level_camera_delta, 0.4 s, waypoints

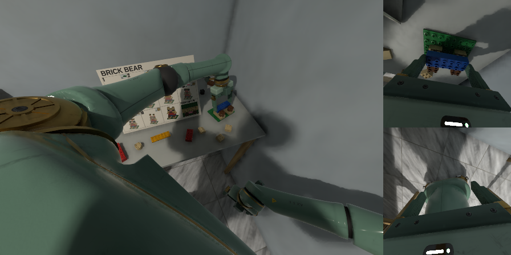R 205 678 62, 0 100 0, 77 0 -64, 110. L 169 496 507, 20 96 -18, 81 -6 58, 95. Base. Head 40 54. Camera 1314, 0 81 58, 100 0 0

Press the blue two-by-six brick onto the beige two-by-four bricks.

R500500500 L500508498500501500490 E500500
